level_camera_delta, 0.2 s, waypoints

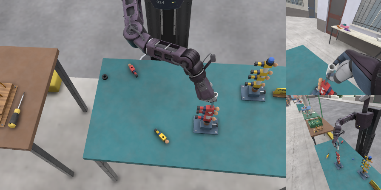R 200 1057 519, 44 90 6, 15 0 -99, 9, tips 13 23 104, 13 52 105, 6 37 58, -8 35 51, -18 34 46. Base. Camera 1394, -7 89 45, 100 8 0

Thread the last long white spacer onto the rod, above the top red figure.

R499520500500500500491t500505499i500495498m500500500r500500500l500500500 B500500500
